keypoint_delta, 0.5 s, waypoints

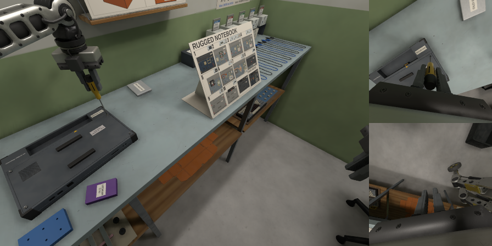R 393 330 161, 0 100 1, -29 1 -96, 13. L -306 289 444, 0 100 0, 100 0 9, 24. Base. Camera 1307, 0 72 69, 100 0 0

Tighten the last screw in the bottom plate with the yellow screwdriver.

R500500500 L502501500466500479534500522 B500500500
